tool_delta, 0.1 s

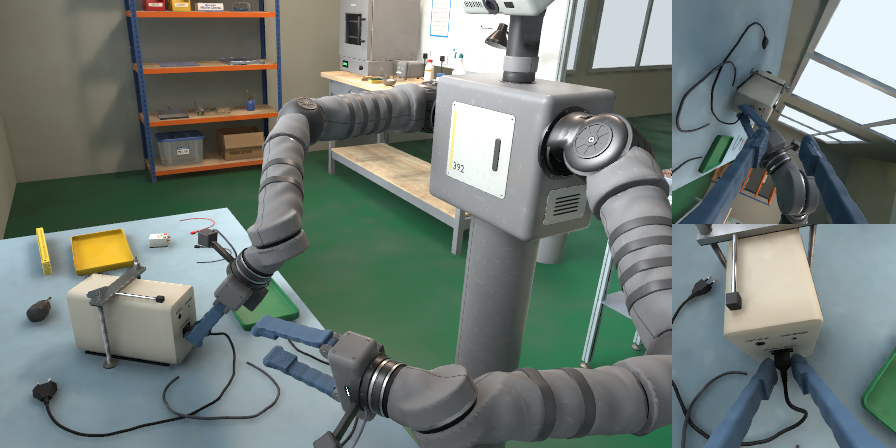R -234 537 806, -59 79 14, 22 -1 98, 18. L -81 419 604, -80 8 59, -21 -97 -15, 40. Camera 591, 0 38 93, 100 -1 0

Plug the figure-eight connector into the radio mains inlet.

R501500501500500500526 L500500500
